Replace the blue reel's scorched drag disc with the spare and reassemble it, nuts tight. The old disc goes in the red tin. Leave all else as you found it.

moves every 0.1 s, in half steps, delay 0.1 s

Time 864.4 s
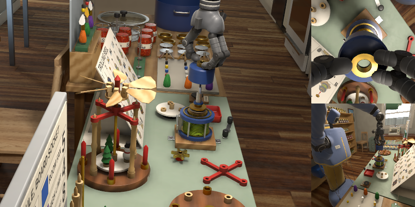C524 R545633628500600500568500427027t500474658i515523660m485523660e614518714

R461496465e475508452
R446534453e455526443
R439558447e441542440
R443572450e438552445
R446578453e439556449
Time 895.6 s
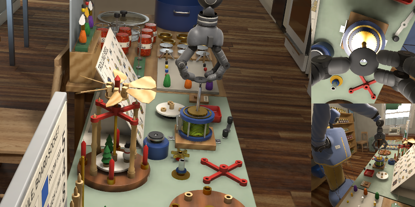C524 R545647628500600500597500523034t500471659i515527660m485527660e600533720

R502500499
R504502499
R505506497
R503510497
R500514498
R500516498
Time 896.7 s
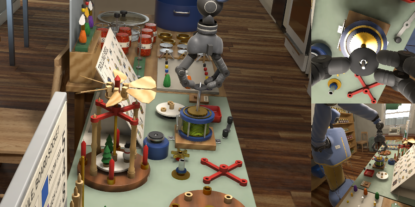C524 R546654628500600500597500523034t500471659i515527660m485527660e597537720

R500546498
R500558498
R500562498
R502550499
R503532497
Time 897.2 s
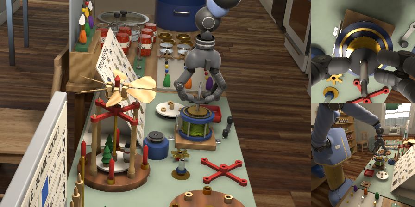C524 R545667628500600500597500523034t500471659i515528660m485527661e592544721

R503516497
R503512497
R502510499
hold
hold
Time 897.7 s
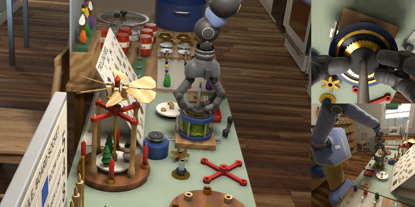C524 R546673628500600500597500523034t500471659i515528660m485527661e589548721

hold
Rt500507497i500494498m500494498
Rt500500499i500499500m500499500
Rt500498500i500502500m500502500
R500494498t500497500i500503500m500503500
R500476498t500496500i500505500m500505500
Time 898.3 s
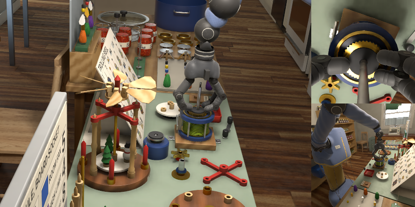C524 R546673628500600500597500523036t500470659i515528660m485528661e589548721

R503452497500502500500t500494500i500506500m500507500
R501426496500514500500t500496500
R497408495500526500500m500503500e527460499
R490400489500536500500e528458489
R482402483500542500500e523462475
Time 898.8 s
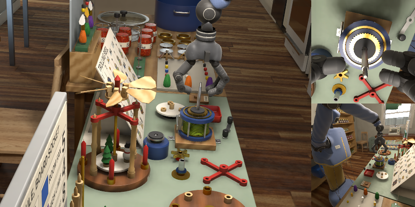C524 R545656627500600500600500509048t500464659i515535661m485535661e594541721

R468422471500540500500e523456452
R456446462500538500500m500500499e511466435
R444486453502538500500e481502431
R433522448500540500500e456536431
R434552450500542500500
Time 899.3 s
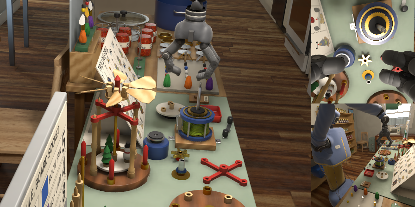C524 R533642618500600500596500471048t500464659i515535661m485535660e598533708

R442566454500544502500
R449576458500544502500
R454580461500542502500
R459584465501538502500
R466582471501532502500e461566467
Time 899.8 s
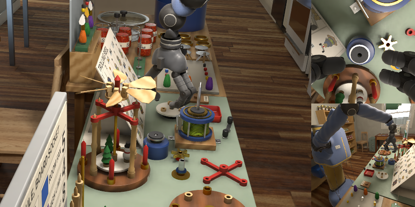C524 R517662607501600500576499436048t500464659i515535661m485535660e583550694

R478568480500520502500e472552480
R490548489
R499526496
hold
hold
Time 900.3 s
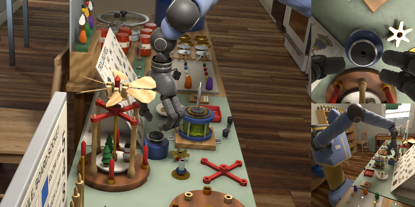C524 R513676603501600500568500427048t500464659i515535661m485535660e577561688

hold
R498512500
R498526500500500502500
R500534500
R500534498
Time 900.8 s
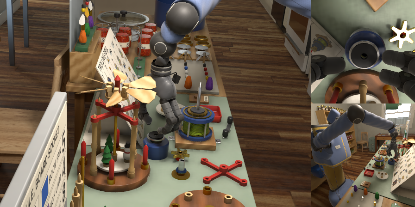C524 R512679603500600500568500427048t500464659i515535661m485535660e576563689

R500528498
R503518497
R502508499
R502502499
hold
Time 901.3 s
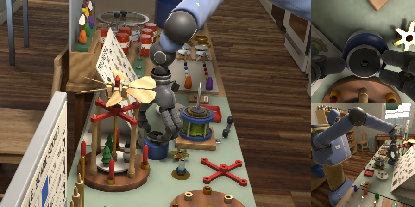C524 R512685603500600500568500427048t500464659i515535661m485535660e574567689

hold
Rt500504499i500496499m500496500
Ri500495499m500495500
Rt500504500i500495500m500495500
Rt500506500i500495500m500495500
Rt500505499i500497499m500497499
Rt500509496i500494497m500494497
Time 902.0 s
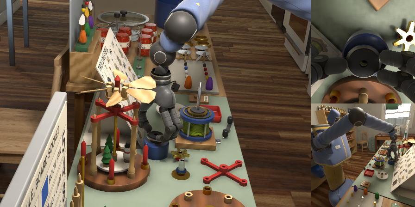C524 R512685603500600500568500427042t500467659i515532661m485531661e574567690

R500498498t500513495i500491496m500490496
R502486499t500512495i500490496m500490496
R502470499
R504448499t500512494e512470493
R508432502
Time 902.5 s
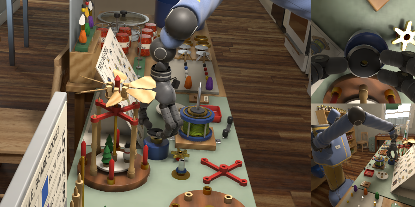C524 R512681604500600500568500427042t500467659i515532661m485532661e575566690

R522418512
R537414524
R549416535e540434537
R558424542e552422538
R565428545e550434548
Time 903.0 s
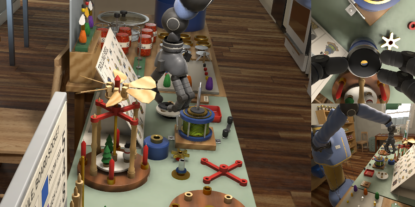C524 R521660610499600500568500427042t500468659i515532661m485532661e583551696

R566434548e541452558
R568444550e537464563
R570450551
R565466545
R556482539
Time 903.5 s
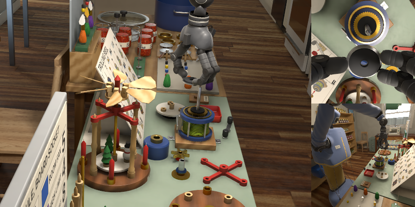C524 R539645623499600499568500427042t500468659i515532661m485532661e596536714

R535506523
R516520508
R506518500
hold
hold
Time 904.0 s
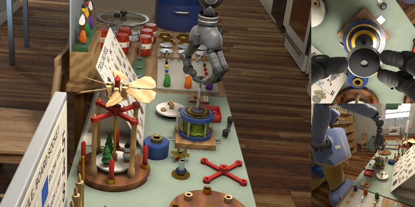C524 R545647628500600500568500427042t500468659i515532661m485532661e599536722

hold
hold
hold
R500500498
R501502496
R501504496
